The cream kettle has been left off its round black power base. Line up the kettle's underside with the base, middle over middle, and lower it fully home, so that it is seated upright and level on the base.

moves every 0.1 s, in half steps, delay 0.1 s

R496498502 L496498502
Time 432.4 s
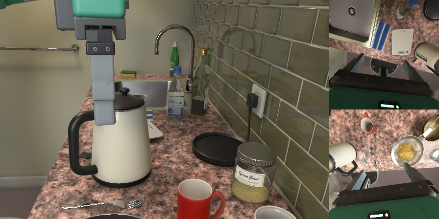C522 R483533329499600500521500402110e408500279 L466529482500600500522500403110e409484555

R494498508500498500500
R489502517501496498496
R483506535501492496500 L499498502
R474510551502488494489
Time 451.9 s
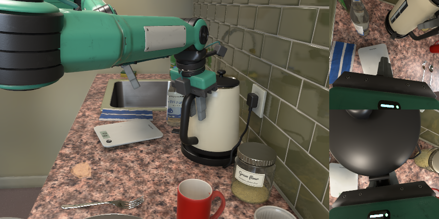C522 R524573415519597516566500425022e456514333 L483563452546587485504482402000e420503544

hold
R498488503
hold
hold
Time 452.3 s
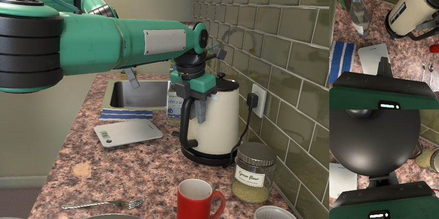C522 R524574415519597517566500425022e456514333 L483563452546587485504482402000e420503544

R498498503500500500540 L497496500500500500540
R498498503500500500540 L497496500500500500540
R496504499501500498530 L498498503501500498540
L499500502500500500540
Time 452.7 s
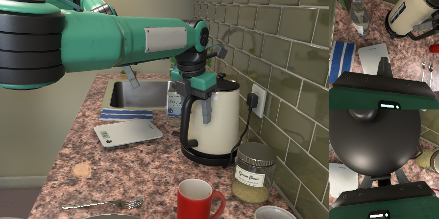C522 R524574416519597516566500425065e456514334 L482563452547587486504482402000e420503544

R498502499 L498498499500500500540
L497498500500500500540
L496498502500500500540
L498498503500500500529
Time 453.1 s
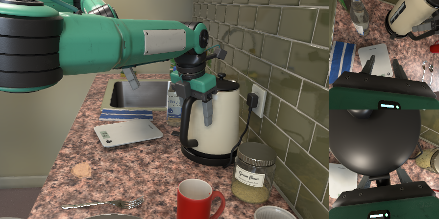C522 R524574416519597517566500425065e456515334 L482563452546587486504482402071e420504544

hold
hold
R496492499500500500514
R494480498
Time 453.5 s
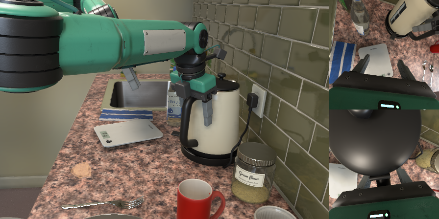C522 R524574415519597517566500425074e456514333 L482563452546587486504482402079e420504544

R491460496
R486442492
R481424488
R479408484
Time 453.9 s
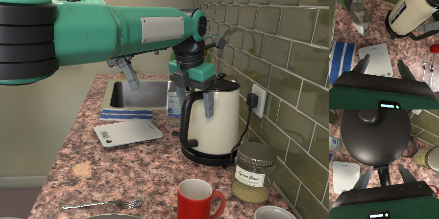C522 R522563414519597517566500425079e455510330 L482563452546587486504482402079e420503544

R479404484
R480414487
R484432491
R489452494
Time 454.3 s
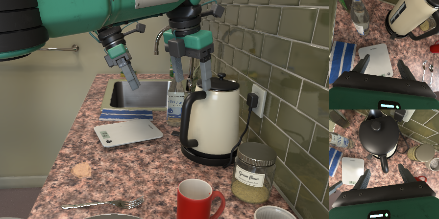C522 R519546411519597517566500425079e454503327 L482563452546587486504482402079e420504544

R492472497
R496488499
hold
hold
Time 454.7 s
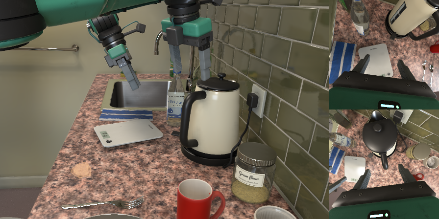C522 R518543410519597517566500425079e453501326 L482563452546587486504482402079e420504544

hold
hold
hold
R497500500
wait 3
L497498500
